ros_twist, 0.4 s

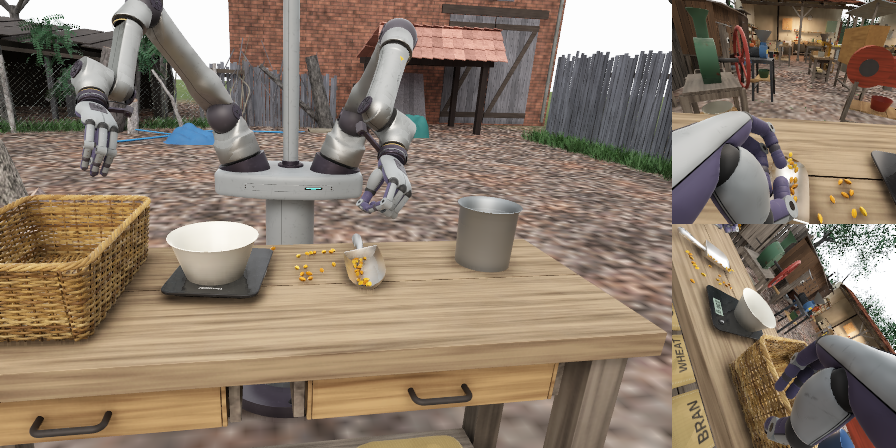R 561 -391 917, 35 -12 -93, 77 60 21, 32, tips 17 27 137, 25 76 138, 5 76 138, -14 77 133. L 674 178 856, 29 -55 -79, -91 -41 -5, 0, tips 17 -38 112, 24 -64 114, 5 -36 98, -11 -31 88. Camera 1569 58 1139, -95 6 -32, 5 100 4

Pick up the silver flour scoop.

right_twist: {linear: {x: 0.000, y: 0.000, z: 0.000}, angular: {x: 0.00, y: 0.00, z: 0.00}}
right_gripper: {position: 0.033}
right_thumb: {thumb_x: 0.000, thumb_y: 0.000, thumb_z: 0.000}
right_index: {index_x: 0.000, index_y: 0.000, index_z: 0.000}
right_middle: {middle_x: 0.000, middle_y: 0.000, middle_z: 0.000}
right_ring: {ring_x: 0.000, ring_y: 0.000, ring_z: 0.000}
left_twist: {linear: {x: 0.004, y: -0.015, z: -0.031}, angular: {x: 0.60, y: -0.39, z: 0.73}}
left_gripper: {position: 0.000}
left_thumb: {thumb_x: 0.000, thumb_y: 0.000, thumb_z: 0.000}
left_index: {index_x: 0.000, index_y: 0.000, index_z: 0.000}
left_middle: {middle_x: 0.000, middle_y: 0.000, middle_z: 0.000}
left_ring: {ring_x: 0.000, ring_y: 0.000, ring_z: 0.000}
